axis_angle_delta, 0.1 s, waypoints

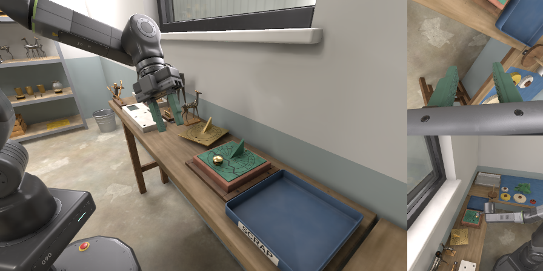R 475 117 188, 35 -41 -84, 90 -9 42, 43. Camera 626 -292 383, -15 87 -47, 99 15 -3

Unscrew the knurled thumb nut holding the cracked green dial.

position: 5.9 2.5 -0.6; rotation: 0.67 0.32 -0.67 24.1
